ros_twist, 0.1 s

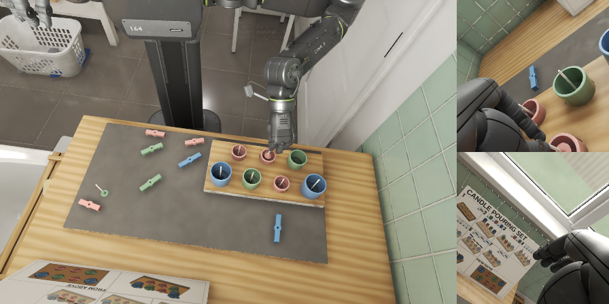R 491 -25 508, 10 -6 -99, 97 -23 11, 81, tips 13 -10 103, 18 89 104, 3 90 105, -11 90 102, -24 88 86. L 473 322 104, 3 1 -100, -100 -9 -3, 0, tips 12 -30 105, 14 -42 105, 6 -37 60, -8 -33 54, -18 -33 49. Base. Camera 822 157 713, -48 7 -87, 3 100 6

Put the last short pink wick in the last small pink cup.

right_twist: {linear: {x: 0.004, y: 0.000, z: -0.002}, angular: {x: 0.00, y: 0.00, z: 0.00}}
right_gripper: {position: 0.081}
right_thumb: {thumb_x: 0.000, thumb_y: 0.000, thumb_z: 0.000}
right_index: {index_x: 0.000, index_y: 0.000, index_z: 0.000}
right_middle: {middle_x: 0.000, middle_y: 0.000, middle_z: 0.000}
right_ring: {ring_x: 0.000, ring_y: 0.000, ring_z: 0.000}
right_little: {little_x: 0.000, little_y: 0.000, little_z: 0.000}
left_twist: {linear: {x: 0.000, y: 0.000, z: -0.048}, angular: {x: 0.00, y: 0.00, z: 0.00}}
left_gripper: {position: 0.000}
left_thumb: {thumb_x: 0.000, thumb_y: 0.000, thumb_z: 0.000}
left_index: {index_x: 0.000, index_y: 0.000, index_z: 0.000}
left_middle: {middle_x: 0.000, middle_y: 0.000, middle_z: 0.000}
left_ring: {ring_x: 0.000, ring_y: 0.000, ring_z: 0.000}
left_little: {little_x: 0.000, little_y: 0.000, little_z: 0.000}
cmd_vel: {linear: {x: 0.000, y: 0.000}, angular: {z: 0.00}}
